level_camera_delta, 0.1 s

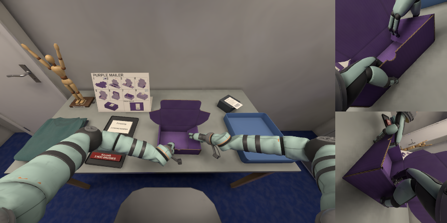R 172 640 353, 0 89 45, -94 -15 30, 42, tips 13 14 104, 18 69 105, 4 69 105. L 31 671 273, 17 98 -7, -17 -4 -98, 0, tips 13 -34 105, 16 -44 105, 3 -42 103. Base. Head 0 45. Camera 685, 0 74 67, 100 0 0

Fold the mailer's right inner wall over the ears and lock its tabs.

R502506501504490489481t500506500i500495500m500498500 L498509499499500500501t503470484i500516492m501508497 B500500500 E500501
